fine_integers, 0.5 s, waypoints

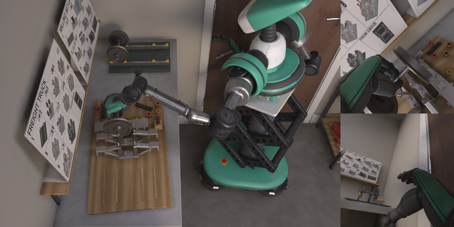R 364 -95 36, 70 69 -15, 29 -9 95, 96, tips 15 -12 123, 21 106 124, 4 106 125, -13 107 122, -28 104 102. L 377 657 213, -3 -1 -100, -87 -49 3, 0, tips 17 -42 123, 19 -59 125, 5 -55 125, -12 -56 122, -27 -53 109. Base. Camera -288 1189 1299, 37 -48 -79, -80 -60 -1
36364,-9528,3555,10911,18595,17897,9600,1494,-1211,12304,2109,10571,12421,397,10637,12530,-1252,10675,12160,-2813,10440,10220,37657,65737,21313,26973,-15675,-337,0,1711,-4237,12273,1917,-5859,12486,485,-5451,12510,-1188,-5552,12166,-2709,-5285,10852,0,0,0

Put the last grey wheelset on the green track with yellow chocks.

36283,-9684,3562,10905,18577,17925,9600,1492,-1200,12307,2113,10562,12425,393,10631,12533,-1256,10666,12164,-2815,10434,10224,45627,47518,21486,26448,-16590,-377,0,1927,-7191,10649,1968,-3966,11689,497,-4605,12050,-1143,-5140,11986,-2688,-5328,10825,5,-6,-2
